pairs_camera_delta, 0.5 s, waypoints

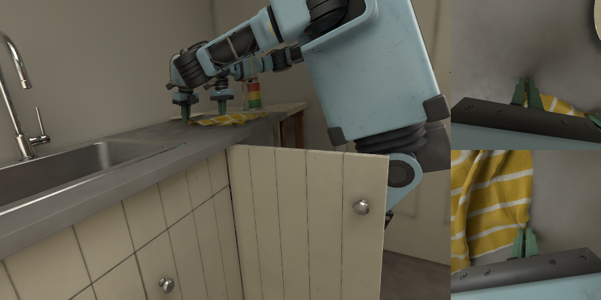R -14 -167 1134, 3 99 15, -78 -7 63, 4. L -174 -134 1032, -8 91 41, 61 -28 74, 8. Base. Camera 1064, -12 -96 -26

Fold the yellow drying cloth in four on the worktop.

R: position x=+3 y=-25 z=+5 rotation rx=+0.1 ry=+0.1 rz=-0.1 grip=-4 | L: position x=+0 y=+0 z=+0 rotation rx=-0.1 ry=-0.1 rz=-0.3 grip=-2 | base forward=+0 left=+0 turn_left=+0.0
